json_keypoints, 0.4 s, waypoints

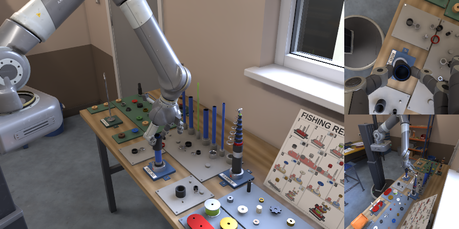R 462 -162 147, 2 35 -94, 100 0 2, 28, tips 0 -26 174, 30 106 172, 0 25 177, -30 102 173. Base. Camera -266 -850 763, 68 57 -46, 63 -78 -4
{"arm": {"points": [459.6, -204.4, 259.5, 437.9, -161.9, 146.8, 485.6, -162.0, 147.7], "thumb": [0.0, -26.3, 174.5], "index": [30.3, 105.7, 171.8], "middle": [0.0, 24.7, 176.9], "ring": [-30.3, 101.9, 173.2]}, "base": [0.0, 0.0, 0.000]}

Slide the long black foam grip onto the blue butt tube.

{"arm": {"points": [459.5, -203.7, 219.5, 445.7, -161.6, 106.8, 477.5, -161.6, 107.4], "thumb": [0.0, -0.2, 164.1], "index": [30.3, 108.1, 170.5], "middle": [0.0, -16.1, 157.6], "ring": [-30.3, 94.5, 176.6]}, "base": [0.0, 0.0, -0.001]}
